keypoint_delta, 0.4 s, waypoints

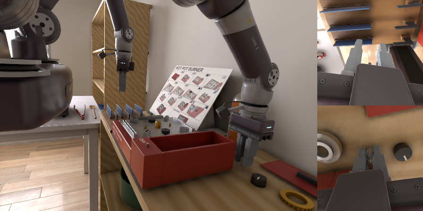R 248 232 453, 0 100 0, 41 0 -91, 14. L -151 111 802, -1 100 0, 16 0 -99, 30. Base. Camera 262, 2 22 98, 100 -7 0

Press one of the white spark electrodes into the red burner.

R487422504507500488497500514 L500500500500500500500500500 B500500500
